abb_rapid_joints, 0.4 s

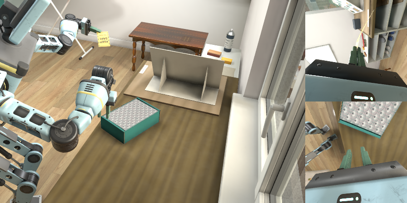R joints 103 32 -61 105 79 -111 -6, 502 -157 154, 0 0 -100, 95 -32 0, 28. L joints 89 38 79 56 30 -111 165, 503 712 200, 91 -36 -22, -6 42 -91, 0. Torso joints 344. Base. Camera 482 -1294 1002, 17 81 -56, 98 -16 7
T_ROB_R: MoveAbsJ [102.7,32.5,-61.2,104.7,78.5,-111.2,-5.6], vmax, fine, tool0;
T_ROB_R: g_MoveTo 27.9;
T_ROB_L: MoveAbsJ [88.7,38.4,78.6,56.1,29.7,-111.1,164.7], vmax, fine, tool0;
T_ROB_L: g_MoveTo 0.1;
Set_torso [344.4];
Set_base [0.0,0.0,0.0];

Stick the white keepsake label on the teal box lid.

T_ROB_R: MoveAbsJ [102.7,32.4,-61.2,104.5,78.5,-111.2,-5.7], vmax, fine, tool0;
T_ROB_L: MoveAbsJ [88.7,38.5,78.5,55.9,29.7,-111.0,164.6], vmax, fine, tool0;
T_ROB_L: g_MoveTo 0.0;
Set_base [-4.1,-8.2,0.8];
